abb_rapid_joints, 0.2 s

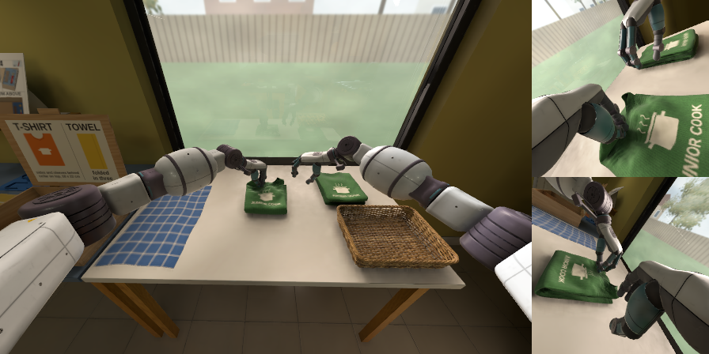R joints 96 39 -65 69 104 -50 -45, 925 -172 97, 14 23 -96, 50 82 27, 49, tips 21 23 153, 30 93 155, 6 93 154. L joints 102 29 -81 71 77 -41 -1, 938 30 48, 9 -10 -99, -73 67 -14, 0, tips 20 -54 153, 32 -61 154, 5 -65 154. Torso joints 412. Base. Head 0 35. Camera 233 0 581, 82 0 -57, 0 -100 0
T_ROB_R: MoveAbsJ [95.9,39.4,-64.9,69.4,104.2,-50.4,-45.3], vmax, fine, tool0;
T_ROB_R: g_MoveTo 49.2;
T_ROB_R: Set_thumb [20.9,23.4,153.1];
T_ROB_R: Set_index [29.8,93.2,154.7];
T_ROB_R: Set_middle [5.5,92.7,154.1];
T_ROB_L: MoveAbsJ [102.5,29.0,-81.4,71.5,77.5,-40.9,-1.2], vmax, fine, tool0;
T_ROB_L: g_MoveTo 0.0;
T_ROB_L: Set_thumb [19.9,-53.6,153.4];
T_ROB_L: Set_index [32.1,-60.9,154.0];
T_ROB_L: Set_middle [5.5,-64.7,154.3];
Set_torso [412.5];
Set_base [0.0,0.0,0.0];
Set_head [0.0,34.9];

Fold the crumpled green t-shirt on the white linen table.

T_ROB_R: g_MoveTo 49.4;
T_ROB_R: Set_thumb [21.0,23.1,153.1];
T_ROB_R: Set_index [29.8,93.3,154.6];
T_ROB_R: Set_middle [5.5,92.8,154.0];
T_ROB_L: MoveAbsJ [103.6,28.8,-82.1,70.7,78.9,-40.9,-1.9], vmax, fine, tool0;
T_ROB_L: Set_thumb [24.4,-80.8,141.7];
T_ROB_L: Set_index [28.9,-46.1,147.2];
T_ROB_L: Set_middle [6.6,-55.1,149.7];
Set_base [0.0,-0.1,0.0];
